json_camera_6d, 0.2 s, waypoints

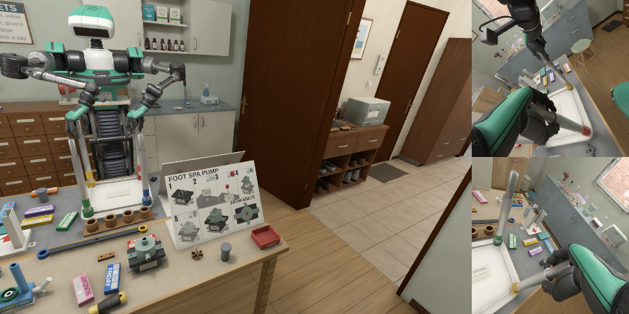R -732 -107 1121, -7 90 44, -53 34 -78, 19, tips 14 28 124, 25 63 125, 5 62 124, -10 42 56, -22 41 51. L -512 -138 1224, -8 89 44, 78 -22 59, 19, tips 16 -29 124, 24 -63 125, 6 -63 125, -10 -43 56, -22 -42 51. Base. Camera 772, 8 -89 -44
{"right": {"position": [-0.732, -0.107, 1.121], "rotation": [0.847, 0.286, -0.447, -0.526, 0.336, -0.781], "gripper": 0.019, "thumb": [0.014, 0.028, 0.124], "index": [0.025, 0.063, 0.125], "middle": [0.005, 0.062, 0.124], "ring": [-0.010, 0.042, 0.056], "little": [-0.022, 0.041, 0.051]}, "left": {"position": [-0.512, -0.138, 1.224], "rotation": [-0.626, -0.393, 0.673, 0.775, -0.221, 0.592], "gripper": 0.019, "thumb": [0.016, -0.029, 0.124], "index": [0.024, -0.063, 0.125], "middle": [0.006, -0.063, 0.125], "ring": [-0.010, -0.043, 0.056], "little": [-0.022, -0.042, 0.051]}, "base": [0.000, 0.000, 0.000]}

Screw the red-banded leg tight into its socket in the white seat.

{"right": {"position": [-0.732, -0.107, 1.121], "rotation": [0.569, 0.403, -0.717, -0.818, 0.188, -0.544], "gripper": 0.004, "thumb": [0.018, 0.054, 0.114], "index": [0.021, 0.048, 0.120], "middle": [0.005, 0.050, 0.119], "ring": [-0.010, 0.042, 0.056], "little": [-0.021, 0.041, 0.051]}, "left": {"position": [-0.513, -0.137, 1.223], "rotation": [-0.222, -0.446, 0.867, 0.971, -0.020, 0.239], "gripper": 0.004, "thumb": [0.017, -0.058, 0.113], "index": [0.022, -0.049, 0.121], "middle": [0.005, -0.050, 0.119], "ring": [-0.010, -0.043, 0.056], "little": [-0.022, -0.042, 0.051]}, "base": [0.000, 0.000, 0.000]}
